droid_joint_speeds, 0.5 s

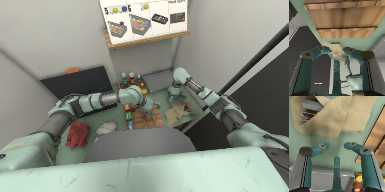R joints 44 32 -50 83 95 -123 -7, 505 -262 880, -8 -3 -100, 9 100 -4, 44, tips 0 -30 147, 26 15 147, -26 15 147. L joints 55 18 -84 108 76 -77 -34, 396 -94 935, 6 -50 -87, 80 54 -25, 43, tips 0 30 147, 26 -15 147, -26 -15 147. Torso joints 508. Base. Head -5 55. Camera 98 -8 1532, 57 -5 -82, -9 -100 0

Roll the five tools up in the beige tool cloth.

[0.27, -0.34, -0.25, -0.82, 0.32, -0.42, 0.00, 0.69, 0.000, 0.000, 0.000, 0.000, 0.000, 0.000, 0.000, 0.000, 0.000, 0.00, 0.00, 0.00, 0.00, 0.00, 0.00, 0.00, 0.70, 0.000, 0.000, 0.000, 0.000, 0.000, 0.000, 0.000, 0.000, 0.000, 0.000, 0.000, 0.000, 0.000, 0.00, 0.00]
